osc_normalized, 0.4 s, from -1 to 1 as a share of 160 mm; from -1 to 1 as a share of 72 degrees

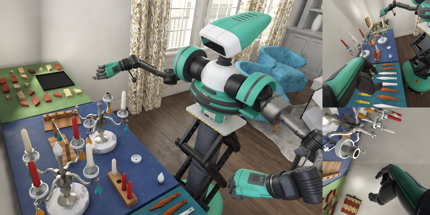R 418 -518 349, 53 -77 -35, 83 56 1, 31, tips 15 16 124, 15 79 125, 6 44 74, -10 40 66, -21 39 59. L 398 421 348, -23 -17 -96, -40 91 -6, 14, tips 16 -26 124, 15 -67 125, 6 -43 74, -10 -40 66, -21 -39 59. Base. Camera 897 590 891, -56 -64 -52, -78 62 9

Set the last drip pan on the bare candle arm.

[0.319, 0.493, -0.010, 0.126, 0.069, -0.059, 0.01, 0.000, -0.036, 0.000, 0.000, 0.026, -0.003, 0.000, 0.000, 0.000, 0.000, 0.000, 0.000, 0.000, 0.000, 0.000, 0.000, 0.000, 0.000, 0.000, 0.000, 0.000, 0.72, 0.000, 0.000, 0.000, 0.000, 0.000, 0.000, 0.000, 0.000, 0.000, 0.000, 0.000, 0.000, 0.000, 0.000, 0.000, 0.000, 0.000, 0.000]
